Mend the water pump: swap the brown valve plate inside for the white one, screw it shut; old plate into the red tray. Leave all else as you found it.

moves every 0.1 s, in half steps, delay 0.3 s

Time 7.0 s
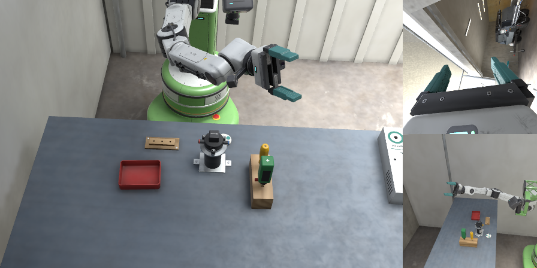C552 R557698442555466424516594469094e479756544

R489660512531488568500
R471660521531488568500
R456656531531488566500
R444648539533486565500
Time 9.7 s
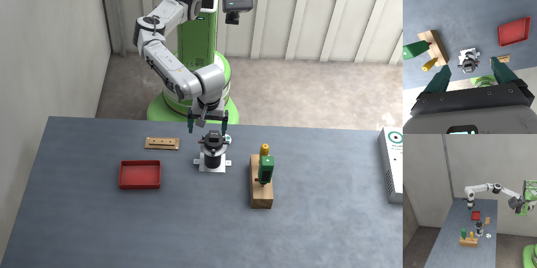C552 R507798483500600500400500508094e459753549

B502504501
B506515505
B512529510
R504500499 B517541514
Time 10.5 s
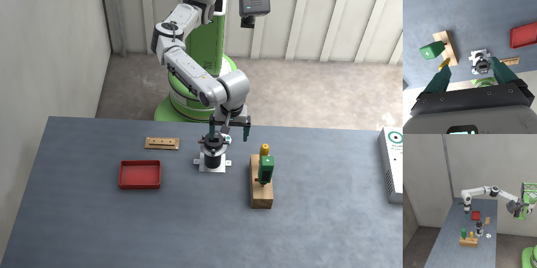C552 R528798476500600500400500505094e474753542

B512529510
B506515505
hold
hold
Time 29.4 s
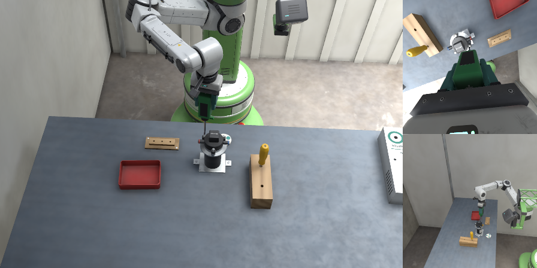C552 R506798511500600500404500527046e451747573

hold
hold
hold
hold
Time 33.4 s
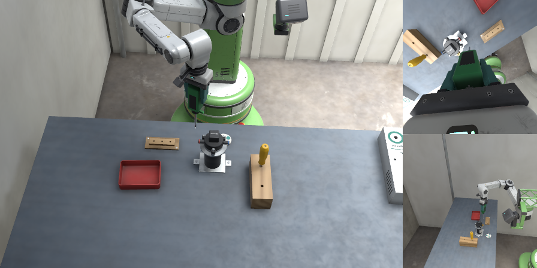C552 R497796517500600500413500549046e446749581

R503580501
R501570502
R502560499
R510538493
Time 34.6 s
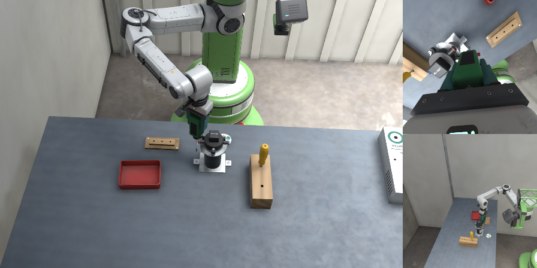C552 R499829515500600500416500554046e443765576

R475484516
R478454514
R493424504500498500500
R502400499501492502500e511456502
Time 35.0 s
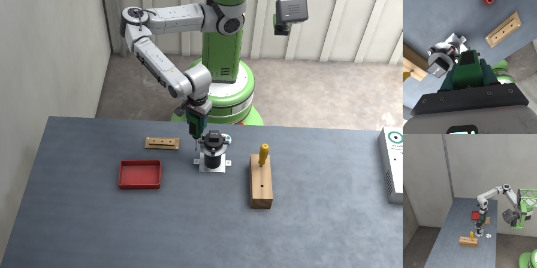C552 R498829516500600500416500554046e443765577

R507390496501488502500e515454497
R514388488500486500500e522448490
R521390484500486500500
R532394476500484500500
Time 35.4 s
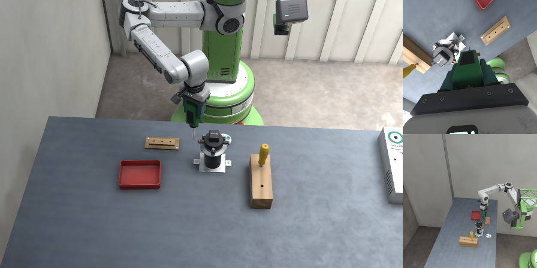C552 R496812517500600500414500551046e443759581

R544402469500484500500
R560418456500484500500
R570436447500486500500
R581458437500486500500
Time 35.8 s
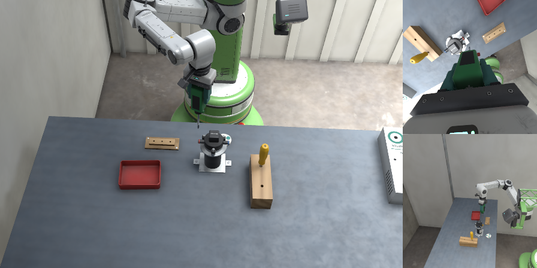C552 R502790513500600500409500541046e449748577

R586478434500484500500
R588500433498484501500
R588516433497486499500
R586532434497486499500
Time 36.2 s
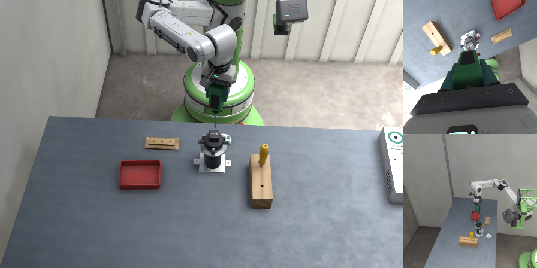C552 R517778501500600501405500531046e462740563

R581542435500484500500
R579552438500484500500
R576560441497486499500
R570570447497486499500
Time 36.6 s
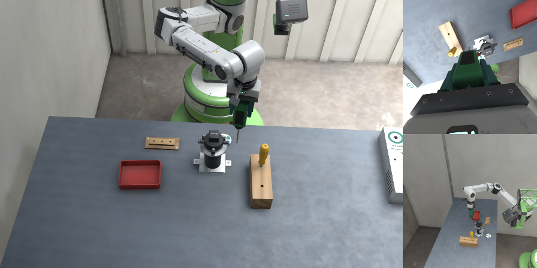C552 R533781489500600500402500521046e477742547

R564576451500484500500
R549578461500486500500
R533576474497488499500
R513562487
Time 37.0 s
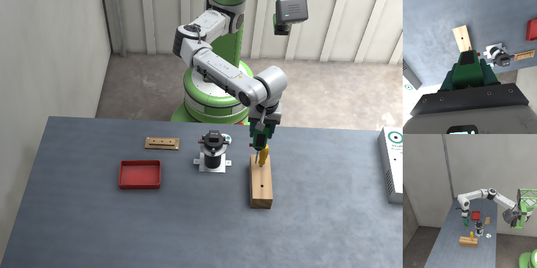C552 R551795475500600500400500509046e492749534

R502544496500498500500
R498520501
R498506501
hold
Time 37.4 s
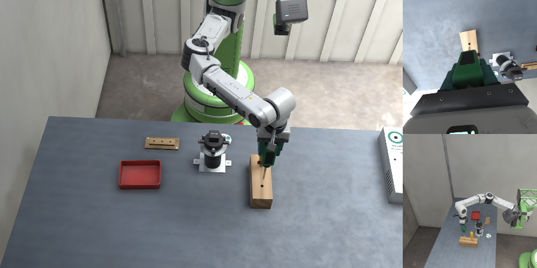C552 R557810470500600500400500502046e499758529

R500498500
hold
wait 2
R501508497
R501520494
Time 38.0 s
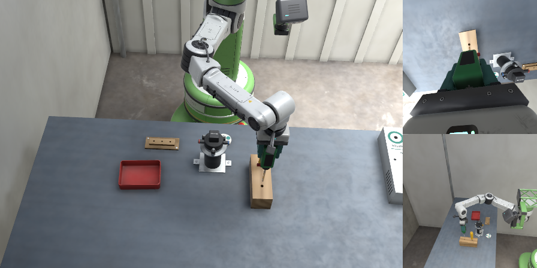C552 R557812470500600500400500502046e498760528

R501528494
R501526497
R500530500
R498534501
R498542501
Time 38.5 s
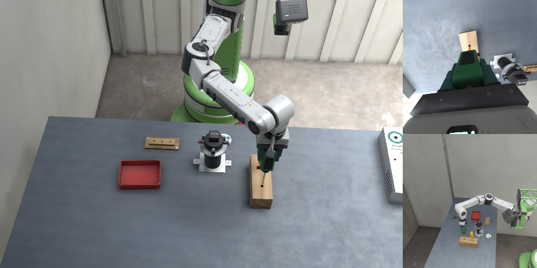C552 R557815470500600500400500502046e499762528

R500548500
R500544500
R501532502
R499522503
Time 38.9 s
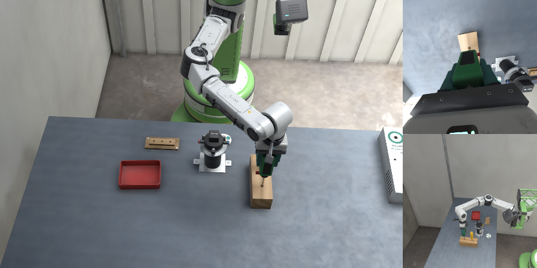C552 R557823469500600500400500502046e498766527

R498516501
R500508500
hold
hold
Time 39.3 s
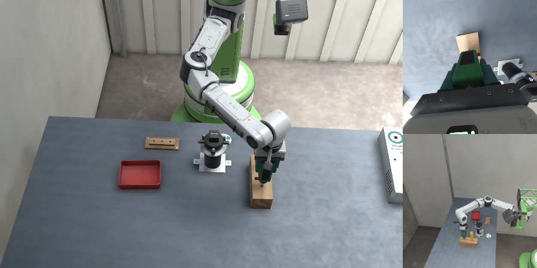C552 R557832469500600500400500502046e497770526

hold
R501500502499500498514
hold
hold
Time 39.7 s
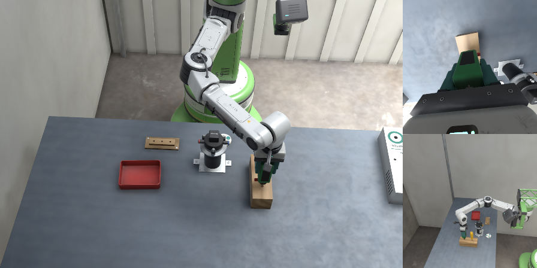C552 R557833469500600500400500502046e497770526

R500500500
hold
hold
R500496500
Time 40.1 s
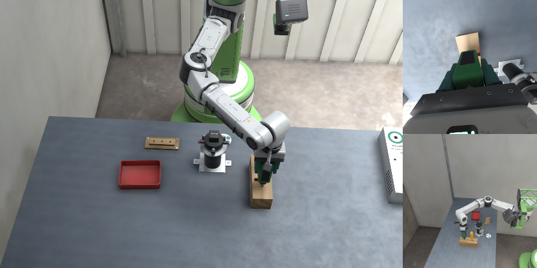C552 R557833469500600500400500502055e497770526

R500480500
R500458500
R501434502
R498422501500498500500
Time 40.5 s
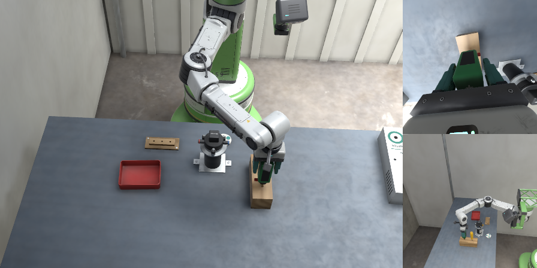C552 R557832469500600500400500502060e497770526

R497430499501486504500
R495448496500474507500
R494458494498466508500
R486462490497464507500
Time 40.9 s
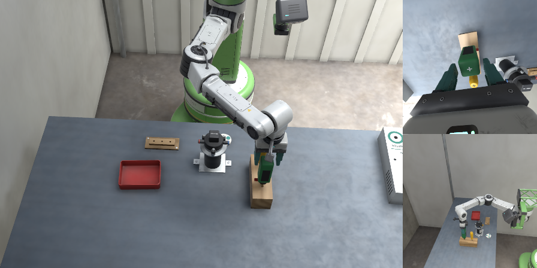C552 R556819469500600500400500500060e498764527

R483464489497462507500
R481468486497460507500
R477470484497460507500
R474474482497462507500
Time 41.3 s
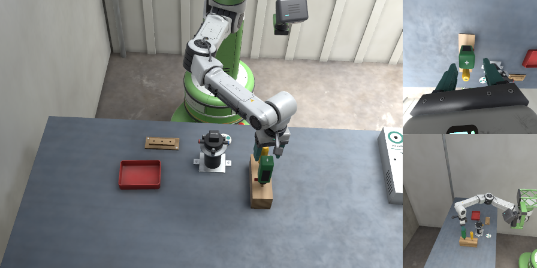C552 R555810468495600498403495476060e500759528

R470480479496462505500
R470482479496462505500
R467484479496462505500
R468488480495462503500
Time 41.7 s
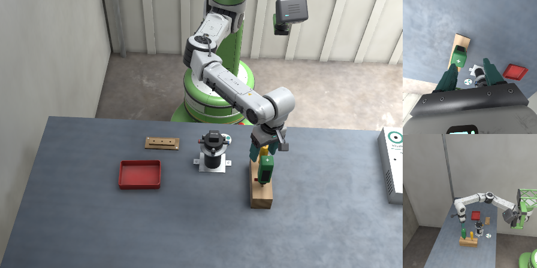C552 R550804464491599494414489450060e500756529

R466492481497460502500
R465494483497460502500
R465496483497462502500
R462500486497462502500
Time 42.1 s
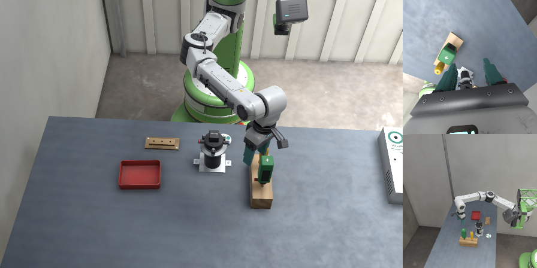C552 R543801460491599488432486428060e497754530

R463504491498460501500
R462508494498460501500
R465510497497462499500
R464512500497462499500
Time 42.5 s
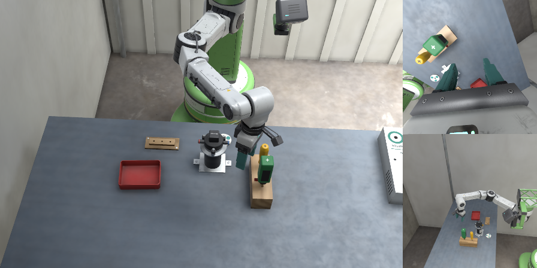C552 R535801456494599484455483412060e492755532

R466514506500460500500
R468516509500460500500
R473518513500462500500
R473520518500462500500
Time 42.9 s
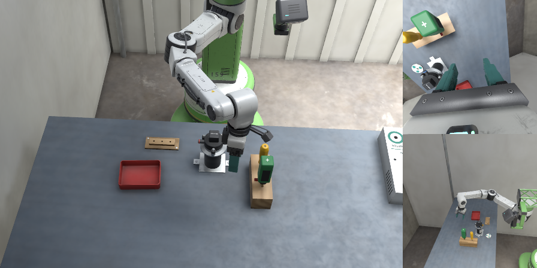C552 R527804456499598482482482403060e485758535

R475522521500460500500
R478522524502460499500
R482522526503462501500
R484522530503462501500
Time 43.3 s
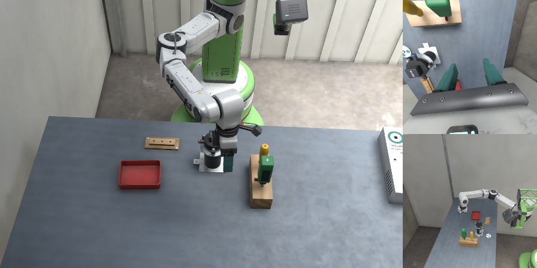C552 R522808459504598482511482402060e477761538

R485522532503460501500
R486520530501460502500
R489522531502462503500
R491522534504462502500
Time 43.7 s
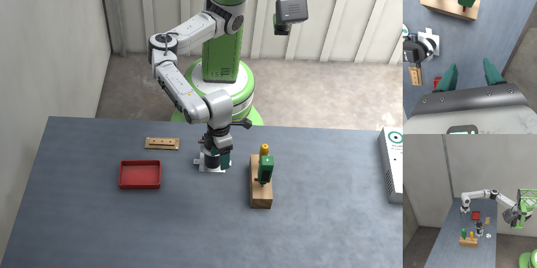C552 R518813465508599485538483409060e470765542

R491522534504462502500
R493520536504462502500
R494520535503462505500
R495520537503460505500
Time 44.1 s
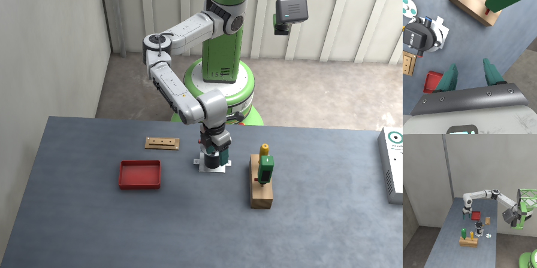C552 R516817471510599489560485421060e465769546

R495522537503460505500
R496522534503462505500
R499520534503462508500
R497520535503462508500
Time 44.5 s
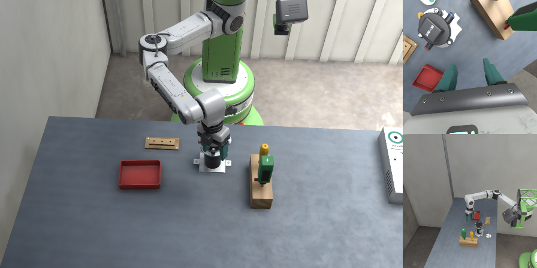C552 R514822479510599494582489444060e461771549

R499522534503462508500
R499524532503462508500
R500522529500464507500
R498524523500468507500
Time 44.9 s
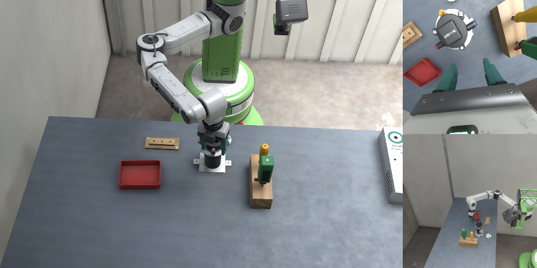C552 R513826486506600498595494469060e459773551

R500530514501480504500
R502536506501490502500
R501530502
R500522500
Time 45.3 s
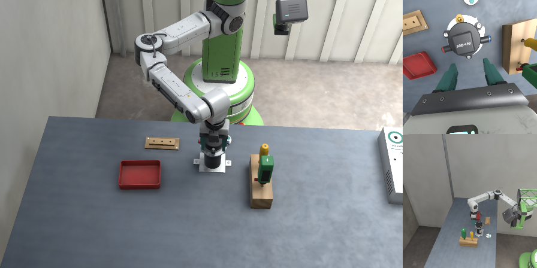C552 R513831491501600499600499491060e457775552

R500512500
hold
hold
hold
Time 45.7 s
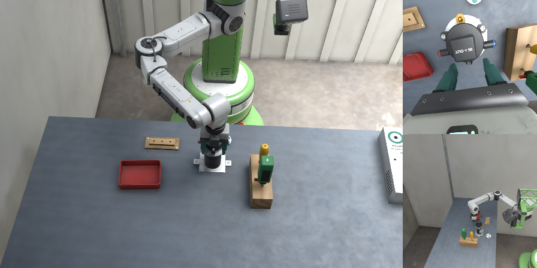C552 R514838492500600500600500496060e457778552

R500498500500500500460
R500498500500500500460
R500498500500500500460
hold
R500500500500500500460
R500500500500500500460
hold
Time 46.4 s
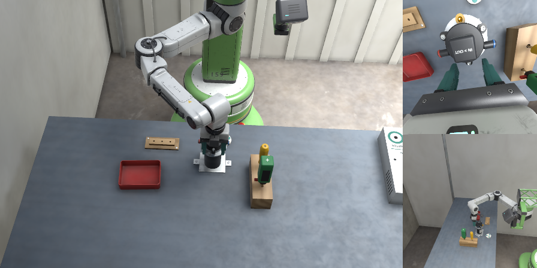C552 R514838492500600500600500496055e457778552

hold
hold
hold
hold
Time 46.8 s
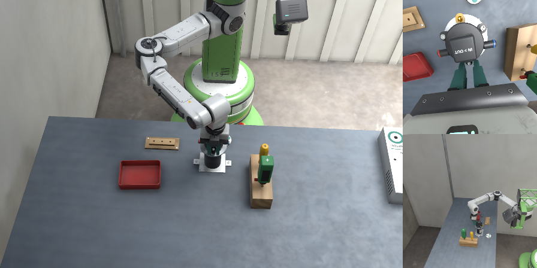C552 R514838492500600500600500496015e457778552

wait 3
R500496500
R500492500
R500482500
R498474501
R490462499500508500500
